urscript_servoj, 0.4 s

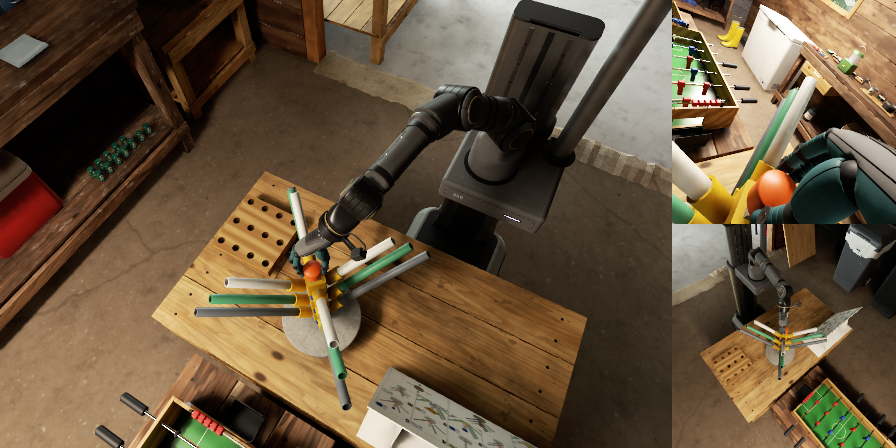R joints 37 45 35 53 132 -57 -119, 636 -233 1095, 16 13 -98, 51 -86 -3, 31, tips 14 17 106, 18 61 107, 3 61 108. Torso joints 576. Base. Camera 920 11 1918, -42 -27 -87, -49 87 -3
servoj([0.6434, 0.7877, 0.6095, 0.9312, 2.3124, -1.0030, -2.0723])
rq_move(157)
set_thumb([0.014, 0.017, 0.106])
set_index([0.018, 0.061, 0.107])
set_middle([0.003, 0.061, 0.108])
set_torso([0.576])
set_base([0.000, 0.000, 0.0000])

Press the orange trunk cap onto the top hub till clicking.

servoj([0.6513, 0.7883, 0.6017, 0.9810, 2.2987, -0.9608, -2.0410])
rq_move(205)
set_thumb([0.014, 0.041, 0.101])
set_index([0.017, 0.050, 0.105])
set_middle([0.004, 0.050, 0.104])
